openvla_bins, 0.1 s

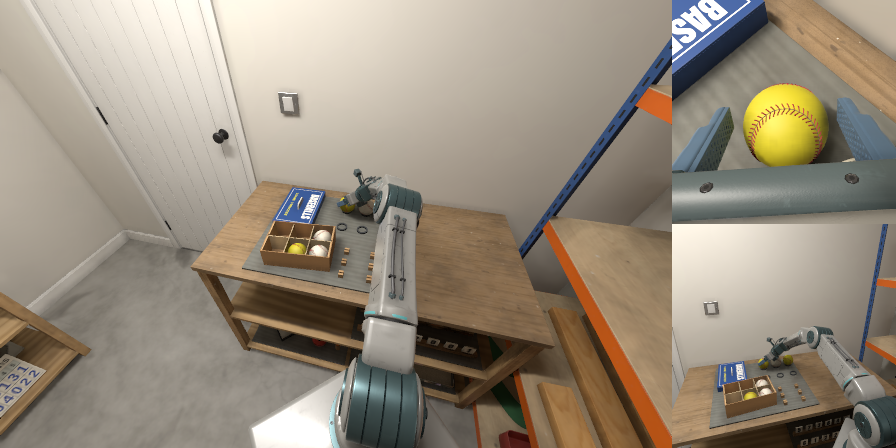R 52 -106 1138, -44 12 89, 80 -41 44, 84. Base. Head -28 42. Camera 758, 0 -74 -67

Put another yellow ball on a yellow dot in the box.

128 128 128 128 128 128 195 128 128 128 128 128
